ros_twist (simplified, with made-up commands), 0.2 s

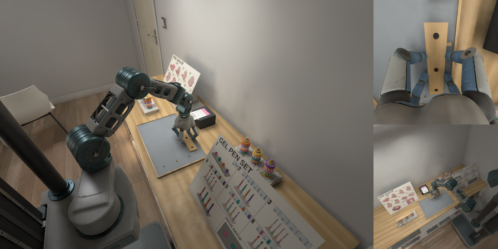R 524 313 27, 1 5 -100, 67 -74 -3, 60, tips 0 -38 158, 40 0 157, 0 41 158, -38 0 157. Base. Camera 218 -404 757, 31 71 -64, 89 -44 -5

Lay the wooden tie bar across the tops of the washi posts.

twist: {linear: {x: -0.001, y: -0.001, z: 0.007}, angular: {x: 0.00, y: 0.00, z: 0.00}}
gripper: {position: 0.045}
thumb: {thumb_x: 0.000, thumb_y: 0.000, thumb_z: 0.000}
index: {index_x: 0.000, index_y: 0.000, index_z: 0.000}
middle: {middle_x: 0.000, middle_y: 0.000, middle_z: 0.000}
ring: {ring_x: 0.000, ring_y: 0.000, ring_z: 0.000}
cmd_vel: {linear: {x: 0.000, y: 0.000}, angular: {z: 0.00}}
